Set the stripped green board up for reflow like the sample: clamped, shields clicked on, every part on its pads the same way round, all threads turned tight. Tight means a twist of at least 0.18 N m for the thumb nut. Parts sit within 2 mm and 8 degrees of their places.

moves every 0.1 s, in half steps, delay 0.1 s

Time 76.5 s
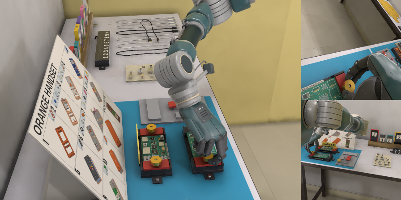C532 R531643411500600501560501420018t515532624i523564625m506565625r491540558l479539553e542580500

R504498495497594501500r499501499
R504498495497590501500e525524546
R504498495498588499500r499501499l500501499e532546532
R504500495498590499500
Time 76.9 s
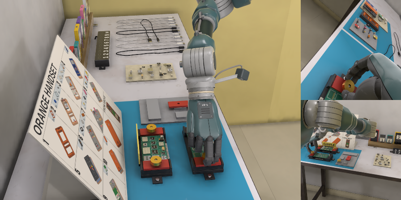C532 R532643411500600501499501400018t516531624i523563625m506565625r490541557l479540552e545580513

R502500494500594500500
R501500496499600502500r500502499l500501499
R500500496500610500500
R500500496500622500500
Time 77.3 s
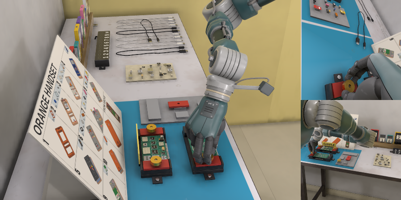C532 R532643411500600500438500421018t516531624i523563625m506565625r490542556l478542551e552592514

R498500495502628501500
R497500497502630501500e533560384
R497500497502628501500
R498498499502622501500e526524381
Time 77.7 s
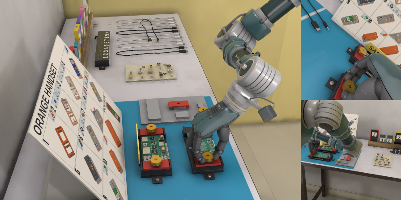C532 R531643410501600499400501496018t515530624i523562624m506564625r490543556l478542550e560607497

R500498500504586501500e509504418
R500498500504540501500
R500498500502510501500t503515496i500496499m500493498
hold
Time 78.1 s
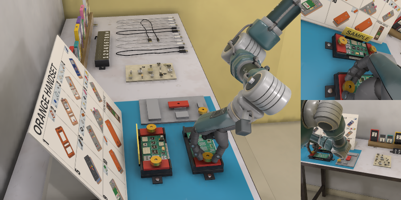C532 R531643410500600500410500544018t515530624i523562624m506564625r490543556l478542550e563610481

hold
Rt502509498i500498500m500496499
R500500500503496499500t500502500i499500500m500499500
Rt500499500i500501500m500501500
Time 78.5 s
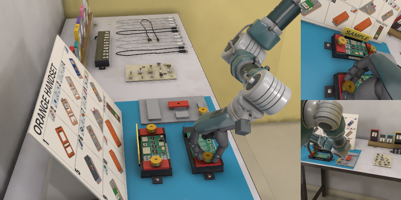C532 R531643410500600500410500544018t515530625i523562625m506564625r490543556l478542550e563610480

R503500499501488498500t500499500i500502500m500502500
R503500499500448500500t500499500i500503500m500503500
R503500499500404500500t500498500i500503500m500503500e469470595
R504500501502378501500t500495499i500505500m500504499r500498502l500499502
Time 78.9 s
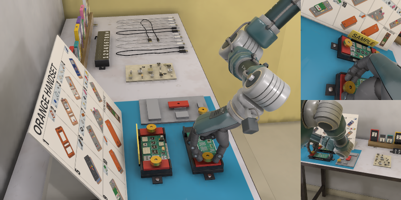C532 R531643410500600500403500523023t515528625i523564625m506566625r490543556l478542550e562609484

R506500502500372500500t500495499r500499504l500499503e463444621
R506500502500370500500i500504501m500502500r500498507l501498506
R504498501500372500500t500499500l501499503
R504496500500380500500r500500504e465420566
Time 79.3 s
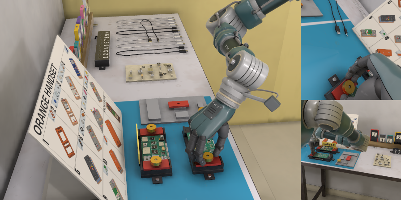C532 R531643410500600501420501440032t515523624i523569625m506570625r490541561l478540555e555599506

R504496500498392499500r500500502l500500502
R503496499498402499500r500500502
R502498501498410499500
R500498500498414499500r500500502l500500502e471446482
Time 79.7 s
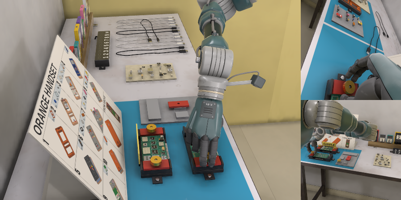C532 R532643411500600501481501402032t515523624i523570626m506570625r490541565l478540557e548584515

R500498500498416499500r500499501
R498498499500412500500
R500498500500410500500
R501498498500400500500l501499501
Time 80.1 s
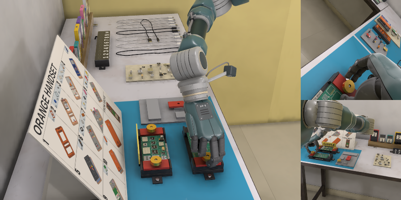C532 R531643411500600500539501408032t515523624i523570626m506570625r490540566l478540559e543577509

R503500499500388500500
R503500499500376500500e485488380
R501498498502372501500
R501498498502370501500t500505500i501494500m500495500
